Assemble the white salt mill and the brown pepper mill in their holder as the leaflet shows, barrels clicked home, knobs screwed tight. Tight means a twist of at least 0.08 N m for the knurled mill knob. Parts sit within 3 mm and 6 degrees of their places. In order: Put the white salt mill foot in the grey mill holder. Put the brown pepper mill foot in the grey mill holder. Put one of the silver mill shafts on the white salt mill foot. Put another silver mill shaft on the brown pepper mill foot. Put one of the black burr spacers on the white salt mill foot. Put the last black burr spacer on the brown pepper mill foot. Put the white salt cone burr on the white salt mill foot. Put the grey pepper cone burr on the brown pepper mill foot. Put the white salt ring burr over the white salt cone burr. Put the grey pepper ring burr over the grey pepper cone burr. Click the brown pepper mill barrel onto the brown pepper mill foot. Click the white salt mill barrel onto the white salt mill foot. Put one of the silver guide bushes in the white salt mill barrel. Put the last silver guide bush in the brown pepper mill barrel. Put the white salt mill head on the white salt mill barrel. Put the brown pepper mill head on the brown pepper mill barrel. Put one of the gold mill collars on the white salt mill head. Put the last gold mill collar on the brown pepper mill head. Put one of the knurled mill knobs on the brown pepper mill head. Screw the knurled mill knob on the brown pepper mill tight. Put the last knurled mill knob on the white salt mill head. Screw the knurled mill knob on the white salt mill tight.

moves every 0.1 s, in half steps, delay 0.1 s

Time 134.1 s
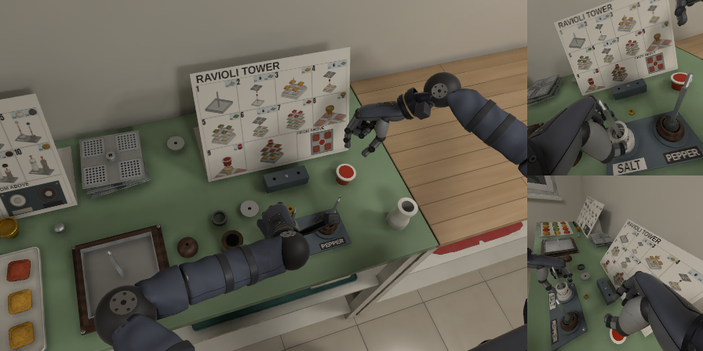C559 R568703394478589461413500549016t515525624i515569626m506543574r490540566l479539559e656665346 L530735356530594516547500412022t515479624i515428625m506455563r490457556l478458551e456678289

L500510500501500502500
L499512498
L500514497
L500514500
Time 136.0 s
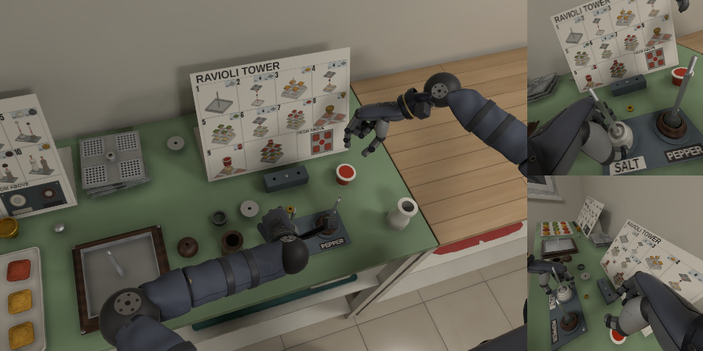C559 R568703394478589461413500549016t515525624i515569626m506543574r490540566l479539559e656665346 L530740356530594517547501412033t515486624i515420625m506456569r490459562l478460555e456681289

L495490497m500500504r500500502l501501504e496488498
L486480493r500500502e488480492
L480472488r500500502
L476466486r500500502
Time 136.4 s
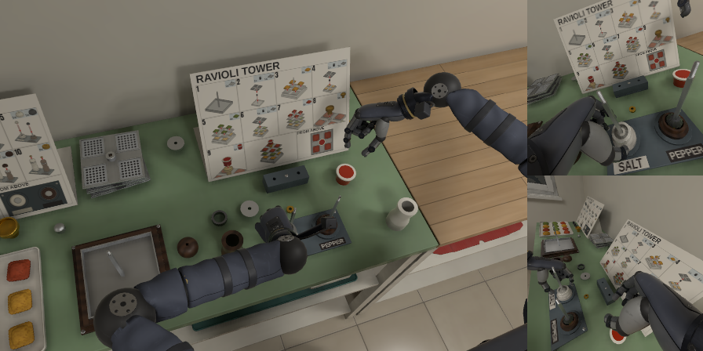C559 R568703394478589461413500549016t515525624i515569626m506543574r490540566l479539559e656665346 L528737355530594517547501412034t515487624i515420625m506456574r490459565l479461559e455679288

L469458484
L466454481
L468458483
L476468486
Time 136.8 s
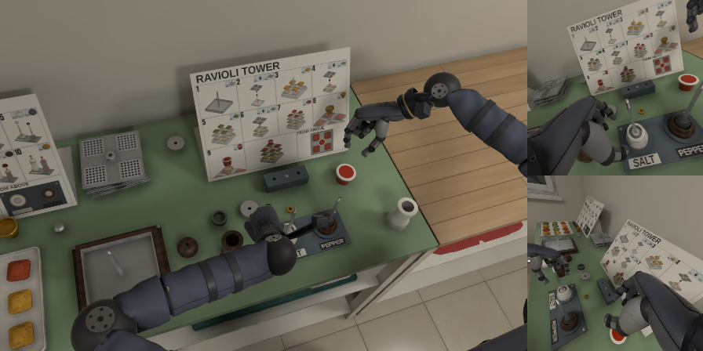C559 R568703394478589461413500549016t515525624i515569626m506543574r490540566l479539559e656665346 L521728351530594517547501412034t515487624i515420625m506456574r490459566l479461560e449674282

L486482493
hold
hold
hold
